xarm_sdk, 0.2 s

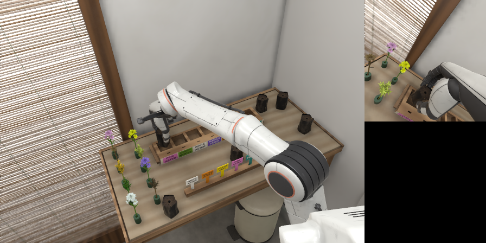R 712 229 118, -1 0 -100, 100 7 -1, 42, tips 22 34 176, 34 97 178, 9 96 178, -14 60 80, -31 59 72. Base. Camera -79 356 918, 70 -19 -68, -33 -94 -8
arm.set_servo_cartesian([712.4, 228.6, 117.5, -179.6, -0.1, 94.0])
arm.set_gripper_position(259)
arm.move_thumb(21.5, 33.8, 176.4)
arm.move_index(33.9, 97.2, 178.3)
arm.move_middle(9.2, 96.0, 178.0)
arm.move_ring(-14.1, 60.0, 79.8)
arm.move_little(-31.1, 59.5, 72.4)
base.move(0.0, 0.0, 0.0)

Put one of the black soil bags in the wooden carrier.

arm.set_servo_cartesian([713.0, 227.6, 111.2, -179.7, -0.1, 94.0])
arm.set_gripper_position(167)
arm.move_thumb(22.6, 43.9, 174.5)
arm.move_index(33.5, 91.3, 177.1)
arm.move_middle(9.0, 92.2, 176.0)
arm.move_ring(-14.3, 60.4, 79.7)
arm.move_little(-30.5, 59.4, 72.2)
base.move(0.0, 0.1, 0.0)
